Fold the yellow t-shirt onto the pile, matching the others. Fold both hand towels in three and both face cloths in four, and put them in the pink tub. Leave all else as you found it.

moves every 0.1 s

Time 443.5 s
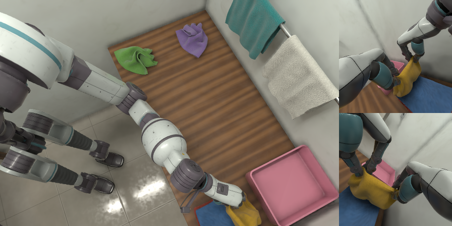C571 R571736220539592502583464542004t519541654i530564655m505566656e420721183 L556735248532592477407536512001t523458654i531435656m506437655e454741353

R482513490501500498500 L480513491499500498500
R483515490501500498500 L481515492499500498500
R483517491502499498500 L481518492500500498500
R484517491 L482518492500500498500
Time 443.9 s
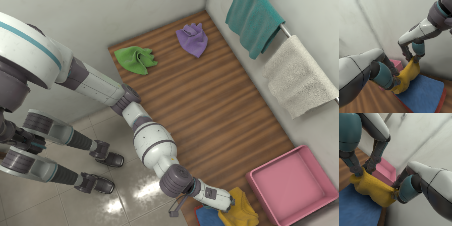C571 R562743216541591504582461541004t519541654i530564655m505566656e410724179 L548742244536590476409539511001t523458654i531435656m506437655e447744352

R485517492501500498500 L483518492500500498500
R487517493501500498500 L485518494500500498500
R488518493501500498500 L486519495500500498500e488505504
R489517493501500498500 L488518494499500498500e497501510
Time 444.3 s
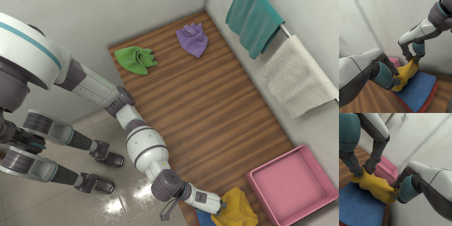C571 R556750213543590505581458541004t519541654i530564655m505566656e402726178 L541750241538589476410541511001t523458653i531435656m506437655e441747352

R490518494501500498500 L488519495499500498500e502499513
R491517494501499497500 L489518496500501498500e498500510
R492517495 L490518496500501498500e492503505
R492517494501500498500 L491518496499500498500e489504502
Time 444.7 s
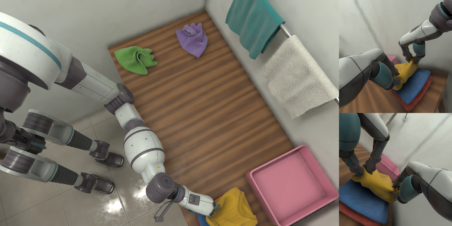C571 R552757211546588506579456541004t519541654i530564655m505566656e396728176 L538757239541588476411544511001t523457653i531435656m506437655e440747355

R493518496501500498500 L491518497499500498500
R496510497501500498500 L494510498500500498500
hold
L499502500
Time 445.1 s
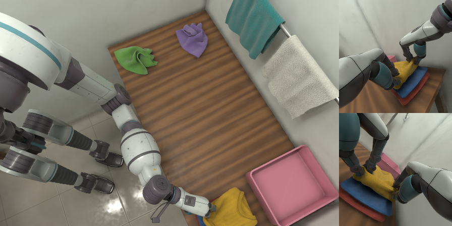C571 R550762210548588507579454541004t519541654i530564655m505566656e393729176 L535761238543587476412546510001t523457653i531435656m506437655e437748355

L499502500
hold
R501500499
R500501499 L498501500500500500500
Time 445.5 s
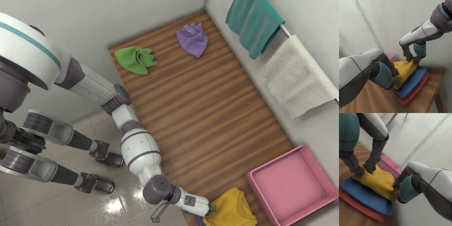C571 R550762210548588507579454541004t519541654i530564655m505566656e393729176 L535762238543587476412546510001t523457653i531435656m506437655e437748355

R498503498501500499500 L496503499501498499500
R496504496502499498500 L494505498502496498500
R494505495502499497500 L492506497503495497500e497502493
R494506495 L492506497503495496500e502500495
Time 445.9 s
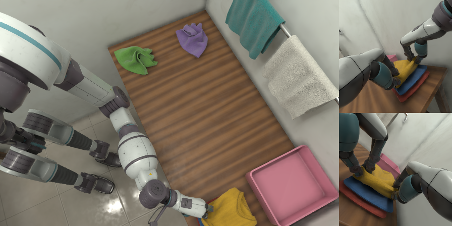C571 R548764209550586509577451541004t519541654i530564655m505566656e391728174 L533763237547586481413549506001t523457653i531435656m506437655e435749353

R494507496502499498500 L493506497503495496500e503499495
R495505496502499497500 L493506498503495497500e501500493
R495505495 L493506498503495498500e498501491
R496505496501499498500 L494505498503496498500
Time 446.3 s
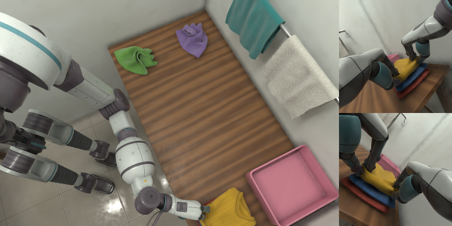C571 R546766208552585511575448541004t519541654i530564655m505566656e388728173 L531766236552585488415552501001t523457653i531435656m506437655e435749350

R499501497501499499500
hold
R501501499 L499502501
hold
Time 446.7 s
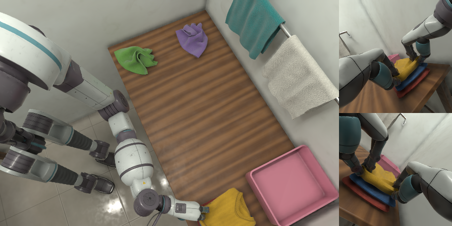C571 R546766208552584512575448541004t519541654i530564655m505566656e388727172 L531766236553584489415553501001t523457653i531435656m506437655e434750348

hold
hold
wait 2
R500499498t505534487i499477490m501487493 L498500500t502467487i498524489m501512494
Rt504523492i500489495m501496496 Lt501479493i499511495m500502497
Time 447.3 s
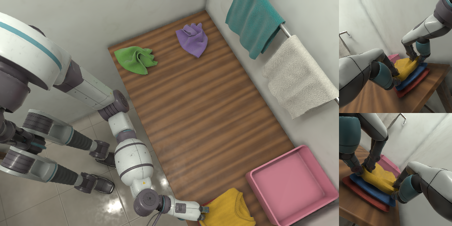C571 R545766207552584512575448541004t519541654i530565655m505566656e387727171 L531766236553584489415553501001t523457653i530435656m506437655e434750349

R499499498t503504498i500507499m501510499 L497500499t499498498i500492500m499488500
R499499498t502493499i500516499m501513499 L497500499t498509500i500484499m499485500
R499499498t501490500i499519500m501514499 L497499499t498512500i499487498m500485499
R499499499t500489501i500514499m500510499 L498499499t498513501i499487498m500489499
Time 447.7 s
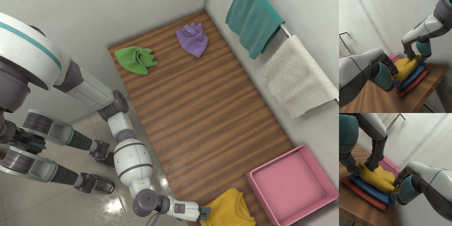C571 R545766207552584512575448541016t522539652i530575655m506576655e387727171 L530766236553584489415553501015t522460653i530424655m506425655e434750348

R498499500t500496501i500504500m500504500 L499499499t500505500i500495499m500495499
R497499499 L498499499t500501500i500499500
R492499497500501501500t500501500i500497500 L493499497500500501500t500498500i500502501
R487499495t500501500 L487499495500500502500t500494499i500499500
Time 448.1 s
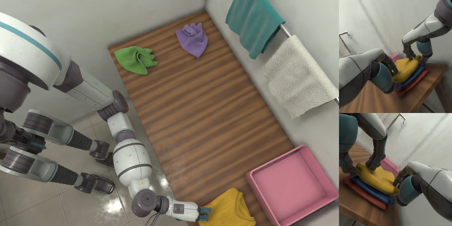C571 R543765206552585512575448541030t521533653i530583655m506583655e385726170 L528765236552585489415552501030t521467653i530417654m506417654e433750348

R485498495499501502500 L485498495500500503500t501490498i500501499m500502499
R486496494498502503500 L485497497500501503500t500501500i500501500m500501500
R487495496498502504500 L487495498501501504500t500504501m500500501
R488493498498503506500 L487493500501501506500
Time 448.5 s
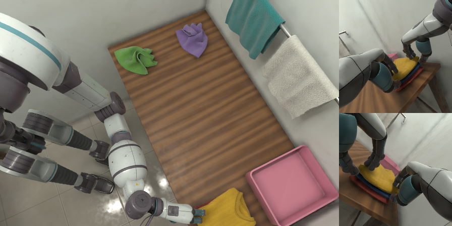C571 R538764204550586509578451540029t521533653i530582654m506583655e380726169 L523764234549587489413549502024t522463652i530418654m506418654e430751347

R490490500498503506500 L489489502501501507500e501499500
R492489502498503507500 L491489504501502507500
R496487503497502507500 L495487506501502507500
R499487504498502507500 L497488507501502508500
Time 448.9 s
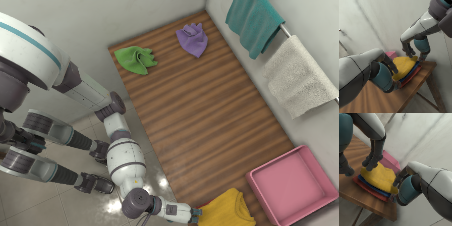C571 R533760204542591505583459538029t521533653i530582654m506583655e379727170 L518760235540591489409541504028t521466653i530418654m506418655e431751347

R500486505498502507500 L499487507501502508500e517495505
R500487505498502508500 L500487507501501508500e527491509
R501486506498502508500 L501486508501501507500e525491507
R502486505499502507500 L501486508501502507500e523491507
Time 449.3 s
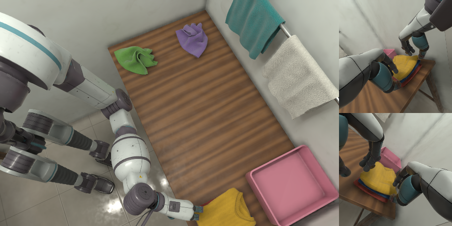C571 R533754206531595501589471536029t521533653i530582654m506583655e384727171 L517754238529595489405530507028t521466653i530418654m506418655e439748350

R501487505499501507500 L501487508501502507500e526489509
R502485505499501506500 L503486508501501507500e523490506
R503486506498501506500 L504487508501501507500e515493502
R503488506499502506500 L504488507500501506500e509496500
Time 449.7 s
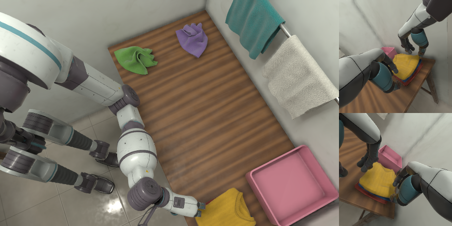C571 R533749208524597499591478535029t521533653i530582654m506583655e391725171 L517749241521597489403522509028t521466653i530418654m506418655e447744352

R502492503 L503492505
R501496501
hold
hold
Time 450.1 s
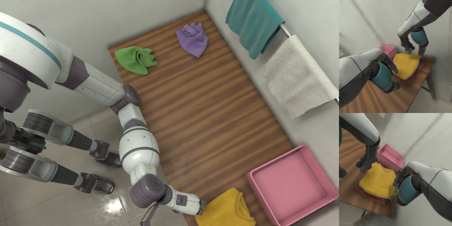C571 R534747209519598498593482534029t521533653i530582654m506583655e394724171 L518747243516598489402518510028t521466653i530418654m506418655e449744352

hold
L500500500
hold
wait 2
B500499503
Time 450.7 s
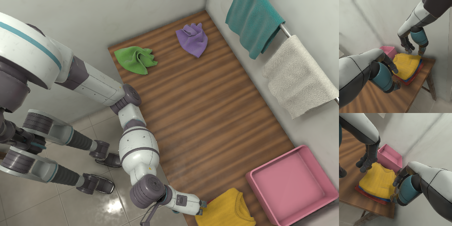C571 R534746209519598498593482534029t521533653i530582654m506583655e394724171 L518747243517598489402518510028t521466653i530418654m506418655e449744352

B502497511
B504495522
L501501499 B506492535
B508489546
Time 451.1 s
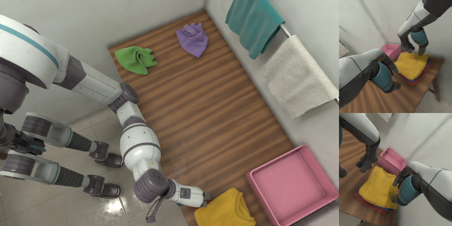C571 R539746216520598499590482539029t521533653i530582654m506583655e402724170 L521746249517598490402518504028t521466653i530418654m506418655e446744354

R501501500 B510486556
B512484564
B513483571
B514482576
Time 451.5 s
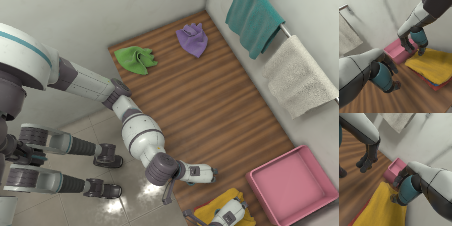C571 R557746244519598503580482557029t521533653i530582654m506583655e428724170 L532747273519598494403518483028t521466653i530418654m506418655e438744359

B514481579
B515481580
B515481579
B514482576
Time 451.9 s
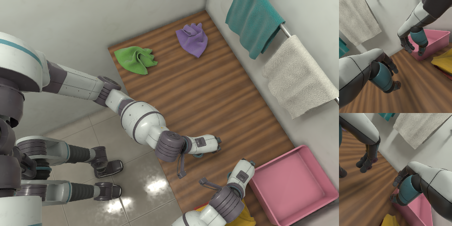C571 R568746279518598508565482574029t521533653i530582654m506583655e460724177 L538747301520598498409518461028t521466653i530418654m506418655e426744363

B513483572
B512485566
B510486557
B508489547
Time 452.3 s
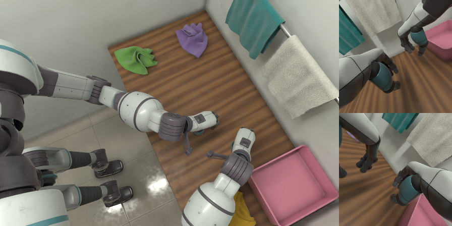C571 R572747308516598511550483585029t521533653i530582654m506583655e485724189 L538747324520598502418518445028t521466653i530418654m506418655e415744365

B506491537
B504494526
B502497513
hold
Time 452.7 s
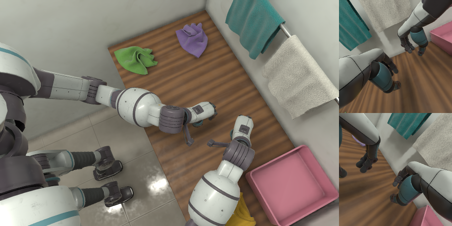C571 R571747318515598512545483588029t521533653i530582654m506583655e495724195 L536747332520598503422518440028t521466653i530418654m506418655e411744365

hold
hold
hold
hold
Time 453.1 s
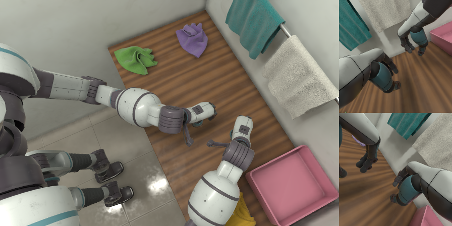C571 R571746318516598512545482588029t521533653i530582654m506583655e495724195 L536747332520598503422518440028t521466653i530418654m506418655e411744365

R500491500503503498500t500498500i500502500m500502500 L501492504502502496500t500502500i500498500m500498500
R499482499507506495500t500495500i500506500m500505500 L502483508505504493500t500505500i500494500m500495500
R498477499508508493500t500492500i500509500m500508500 L502479510506506491500t500509500i500491500m500491500
R499478499508508493500t500490500i500510500m500510500 L502480510506506490500t500511500i500489500m500489500
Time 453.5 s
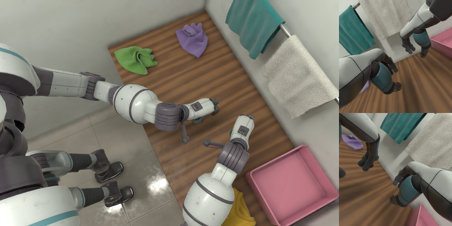C571 R571739318524595519550471581041t521527654i530589654m506589655e491727193 L538740335530595509421530447041t521473653i530411654m506411655e409742369

R500479500509508493500t500489500i500511500m500511500 L503481511505506490500t500511500i500489500m500489500
R501480499509508493500t500488500i500511500m500511500 L504481511505506490500t500511500i500489500m500489500e491493521
R501480500509508493500t500490500i500509500m500509500 L505481511506506490500t500509500i500491500m500491500e491492522
R500480500509509493500 L505481510506506490500e490492521
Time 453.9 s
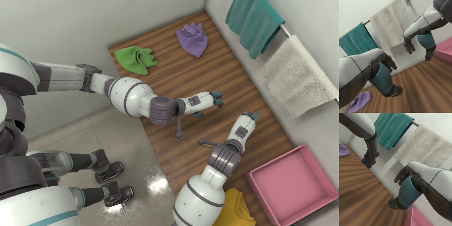C571 R572731318534590527555458572065t521515654i530601655m506601655e483732194 L540732340542590513422543456065t521484653i530399655m506399655e405740378

R501480499509509492500 L505481510506506489500
R501481500509509492500 L506482511507507489500
R502482500510510492500 L508484511507507488500
R502483501510510491500 L509485511507507488500
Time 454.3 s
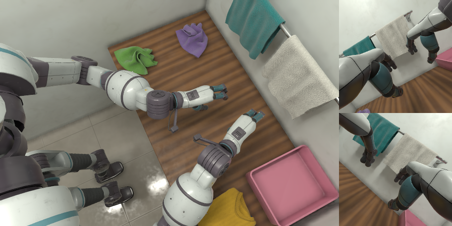C571 R573722318548580534559441555070t521513654i530603655m506603655e473740199 L544723345559579517427561470070t521487653i530397654m506397655e401736386

R502485501510510491500 L509487510507507488500
R503486501510510491500 L510487509507507487500e489493515
R504489500511511491500 L511490509507506487500
R504491500511510490500 L512491508506505486500
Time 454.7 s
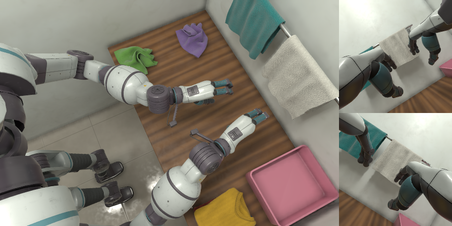C571 R575715318563568538557427536070t521513654i530603655m506603655e458749212 L549717349573565519437576484070t521487653i530397654m506396655e397734391

R504494500510507488500e469512523 L513492507505502485500
R506495500509503486500e480506507 L514493506504500484500
R508496500509500485500e483505508 L515494505504499484500
R509496499509499485500e481505516 L515494506504499484500
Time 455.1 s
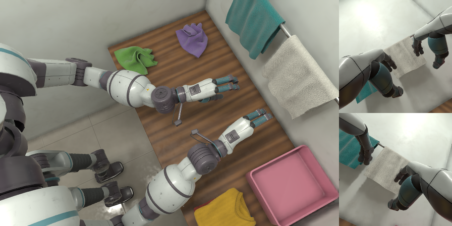C571 R578712318575549544543413524070t521513654i530603655m506603655e448752218 L555713351586546522455589489070t521487653i530397654m506396655e394738385

R510497500508499485500e481505523 L515495507504499484500
R511497502508499486500 L515495508504499484500
R513499501508499486500 L516497507504499485500
R514499500508499486500 L517499506503499485500
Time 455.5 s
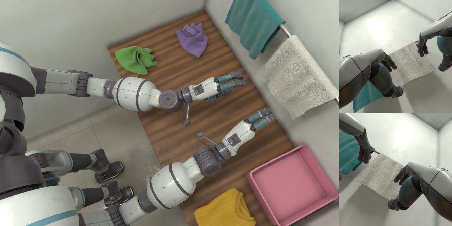C571 R583709318583527549524404514070t521513654i530603655m506603655e442754227 L561710355593526525475597494070t521487653i530397654m506396655e395744373

R515499500508499487500 L517498505503499485500
R515499500508500488500 L516498506504499486500
R515500501508500488500 L516499506504499487500
R515501501507499488500e512496522 L516499506503500487500
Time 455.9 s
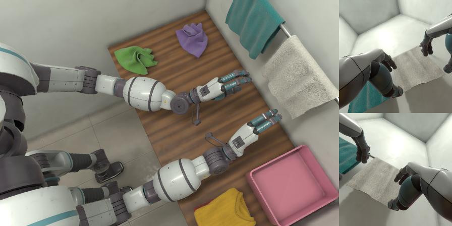C571 R590708318585506552506400503070t521513654i530603655m506603655e443753240 L568709357596505527495600499070t521487653i530397654m506396655e405741376

R516500500507499488500e517495517 L516500505503500488500
R516501499507499489500e520494516 L516500504503499488500
R516501500507500489500e523493513 L517501504503499489500
R515502500506500490500 L516501504503499490500
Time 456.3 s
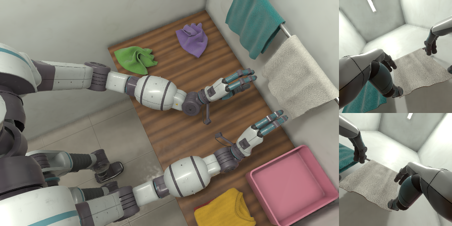C571 R596708318584487552489401493070t521513654i530603655m506603655e451751246 L575708359595487528513599504070t521487653i530397654m506396655e416736378

R510501500504500494500 L510500503502500493500
hold
L499500500
hold
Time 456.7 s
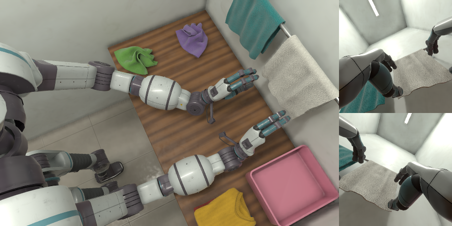C571 R598708318583482552485402491070t521513654i530603655m506603655e455750248 L577708360595482527517598505070t521487653i530397654m506396655e421734377

hold
hold
R501501500 L501501500
hold
hold
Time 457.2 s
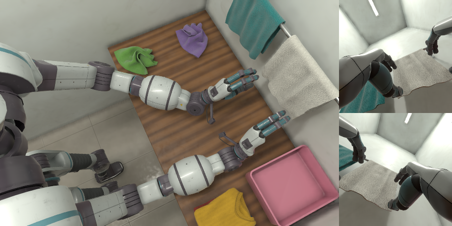C571 R598708318583483552485402491070t521513654i530603655m506603655e455750248 L577708360595483527517598505070t521487653i530397654m506396655e421734377

hold
L501500500
hold
R502502501501500499500 L502502501500500499500
